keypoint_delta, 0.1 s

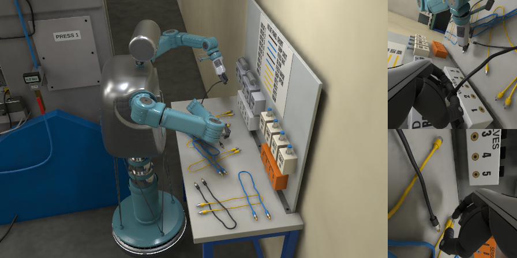R 117 1204 1465, 21 79 -57, 94 0 34, 12, tips 17 28 106, 18 66 108, 6 44 74. L 152 1034 1758, 44 90 6, -14 0 99, 2, tips 18 -34 107, 20 -57 108, 6 -46 62. Base. Camera 1245, -1 61 79, 100 2 0

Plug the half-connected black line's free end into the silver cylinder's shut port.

R499506500504500501496500498t500500500i500499501m500500500 L500500500500500495499500504t502493497i501508495m500500500 B500500500
